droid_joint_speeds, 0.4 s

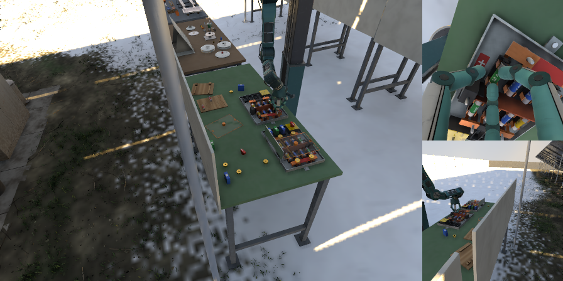R joints -84 15 78 39 -105 76, 49 368 898, 0 1 -100, 97 24 0, 23, tips 0 -21 153, 16 9 151, -16 9 151. Torso joints 835. Base. Camera 408 1679 1890, 6 -72 -69, -100 1 -9

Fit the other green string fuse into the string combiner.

[0.00, -0.03, 0.31, 0.05, -0.21, 0.18, 0.81, 0.000, 0.000, 0.000, 0.002, 0.001, 0.001, -0.003, 0.001, 0.002, 0.000, 0.000, 0.000, 0.000]
